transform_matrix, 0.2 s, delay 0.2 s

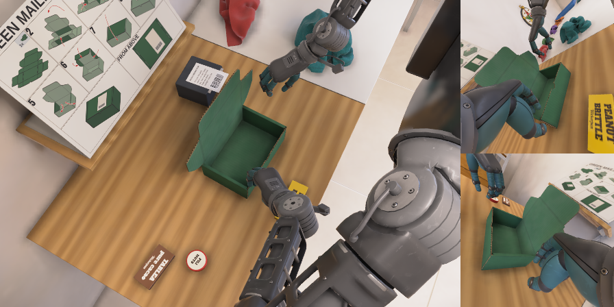R 394 -152 134, 17 7 -98, 66 73 17, 31, tips 15 24 124, 21 70 125, 4 70 125, -13 70 122. L 296 140 124, 28 4 -96, -69 70 -17, 31, tips 15 -24 124, 21 -70 125, 4 -70 125, -12 -70 122. Base. Camera 161 483 1138, 23 -36 -91, -88 -47 -4
right matrix: -0.734 0.658 0.168 0.394 0.675 0.734 0.075 -0.152 -0.074 0.168 -0.983 0.134; gripper: 0.031; thumb: 0.015 0.024 0.124; index: 0.021 0.070 0.125; middle: 0.004 0.070 0.125; ring: -0.013 0.070 0.122
left matrix: -0.668 -0.691 0.276 0.296 -0.711 0.703 0.038 0.140 -0.220 -0.170 -0.961 0.124; gripper: 0.031; thumb: 0.015 -0.024 0.124; index: 0.021 -0.070 0.125; middle: 0.004 -0.070 0.125; ring: -0.012 -0.070 0.122
base: 0.000 0.000 0.000

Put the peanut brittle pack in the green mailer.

right matrix: -0.697 0.708 0.116 0.394 0.717 0.692 0.086 -0.160 -0.019 0.143 -0.990 0.138; thumb: 0.016 0.023 0.125
left matrix: -0.440 -0.868 0.229 0.263 -0.886 0.462 0.049 0.125 -0.148 -0.181 -0.972 0.110; thumb: 0.016 -0.024 0.124; middle: 0.004 -0.069 0.125
